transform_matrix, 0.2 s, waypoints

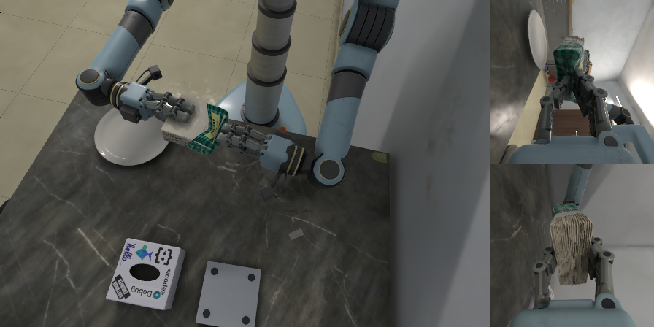R 521 -116 895, 14 99 0, -4 1 100, 34. L 538 -33 890, -14 -99 1, -3 2 100, 2. Camera 833 59 1400, -43 -5 -90, -22 97 5
right matrix: -0.989 -0.042 0.143 0.521 0.143 0.008 0.990 -0.116 -0.043 0.999 -0.002 0.895; gripper: 0.034
left matrix: 0.990 -0.027 -0.139 0.538 -0.139 0.019 -0.990 -0.033 0.029 0.999 0.015 0.890; gripper: 0.002

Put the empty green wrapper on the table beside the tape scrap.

right matrix: -0.987 -0.038 0.154 0.521 0.154 0.006 0.988 -0.125 -0.038 0.999 -0.001 0.895; gripper: 0.027
left matrix: 0.990 -0.031 -0.139 0.538 -0.138 0.010 -0.990 -0.030 0.032 0.999 0.005 0.890; gripper: 0.000
